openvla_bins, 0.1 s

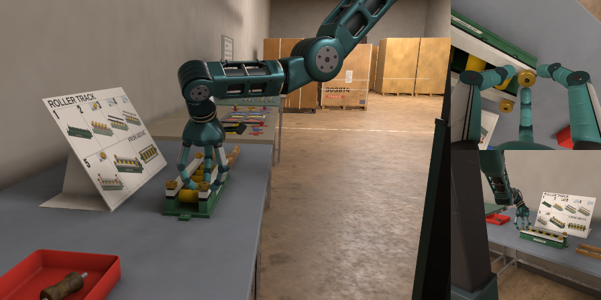R -48 74 845, -1 97 23, -15 23 -96, 37, tips 0 -27 152, 24 14 152, -23 13 152. Base. Camera 349, 0 -97 -23

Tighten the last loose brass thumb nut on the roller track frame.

128 128 128 128 128 128 64 128 128 128 128 128 128 128 128 128 128 128 128
